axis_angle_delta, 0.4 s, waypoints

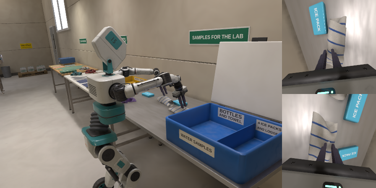R 658 -169 67, 28 -1 -96, 96 -2 28, 20. L 721 171 92, 37 -1 -93, -93 3 -37, 20. Base. Camera -485 -1424 687, 48 83 -28, 85 -52 -7

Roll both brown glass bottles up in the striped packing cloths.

right position: 3.9 -0.2 0.6; rotation: -0.14 -0.99 -0.03 0.3
left position: 0.0 0.0 0.0
